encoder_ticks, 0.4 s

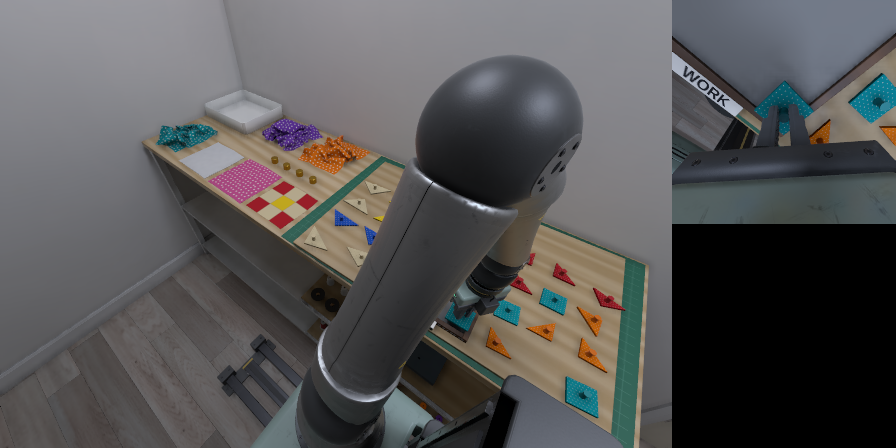R joints 102 14 -5 135 2 31 -70, -61 -333 873, 0 0 -100, -63 -78 1, 12. Torso joints 474. Base. Camera -18 87 1486, 43 -54 -72, -79 -62 0
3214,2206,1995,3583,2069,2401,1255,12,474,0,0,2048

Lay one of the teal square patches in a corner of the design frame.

3205,2211,2001,3587,2074,2395,1261,0,474,0,0,2048
